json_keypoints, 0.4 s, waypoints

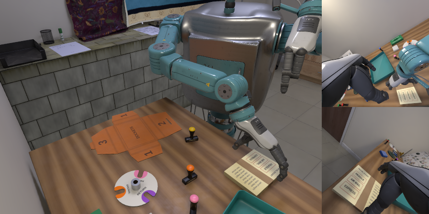R 494 236 870, 0 2 -100, 37 93 2, 96, tips 15 -25 116, 21 118 116, 4 118 118. L 465 250 1111, 0 0 -100, -100 0 0, 47, tips 15 -4 124, 15 -90 125, 6 -44 74. Base. Camera 1013 247 1339, -72 -45 -53, -51 86 -3
{"right": {"points": [493.8, 233.5, 989.8, 472.6, 182.0, 868.7, 515.8, 289.7, 870.9], "thumb": [14.9, -25.1, 116.0], "index": [21.0, 118.3, 116.1], "middle": [4.0, 118.5, 117.6]}, "left": {"points": [464.9, 249.9, 1231.3, 431.1, 249.9, 1111.3, 498.6, 249.9, 1111.3], "thumb": [15.3, -4.1, 123.8], "index": [15.5, -89.6, 124.7], "middle": [5.9, -43.5, 73.9]}, "base": [0.0, 0.0, 0.000]}

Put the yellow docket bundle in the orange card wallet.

{"right": {"points": [494.7, 234.3, 953.7, 473.8, 182.9, 832.5, 516.9, 290.6, 835.0], "thumb": [15.0, -25.2, 116.1], "index": [21.0, 118.4, 116.0], "middle": [4.0, 118.6, 117.2]}, "left": {"points": [465.0, 249.8, 1231.5, 431.3, 249.8, 1111.5, 498.5, 249.8, 1111.5], "index": [15.5, -89.7, 124.7], "middle": [5.9, -43.5, 73.7]}, "base": [0.0, -0.1, 0.000]}
